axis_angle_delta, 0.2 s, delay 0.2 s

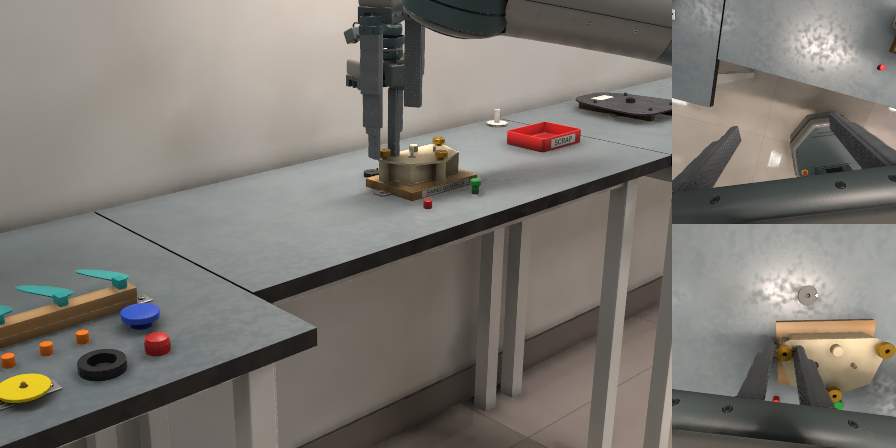R 718 -79 72, 0 0 -100, -55 -84 0, 30. L 559 259 229, 0 0 -100, 0 -100 0, 128. Camera 91 1384 491, 42 -85 -33, -90 -44 -1

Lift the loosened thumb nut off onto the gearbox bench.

right position: 0.0 0.0 0.2; rotation: 0.00 0.00 -1.00 33.7
left position: 0.0 0.0 0.0; rotation: 0.63 -0.78 0.01 0.1
